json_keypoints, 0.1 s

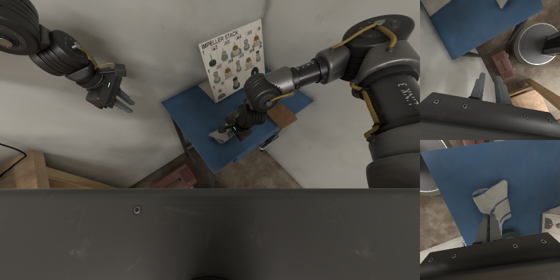R 448 -96 883, 24 17 -96, 77 56 30, 3. L 458 287 1052, 14 -21 -97, -99 6 -16, 22. Base. Head 0 62. Camera 115 0 1440, 47 0 -88, 0 -100 0
{"right": {"points": [419.5, -116.5, 997.2, 439.4, -102.2, 879.2, 457.3, -89.2, 886.0]}, "left": {"points": [441.1, 312.5, 1168.3, 437.8, 288.6, 1048.9, 479.1, 286.1, 1055.6]}, "base": [0.0, 0.0, 0.000], "head": [-0.001, 1.081]}

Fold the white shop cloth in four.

{"right": {"points": [399.1, -131.5, 981.8, 423.0, -114.2, 864.9, 440.9, -101.2, 872.9]}, "left": {"points": [441.2, 312.3, 1168.2, 437.9, 288.5, 1048.8, 479.2, 286.0, 1055.5]}}
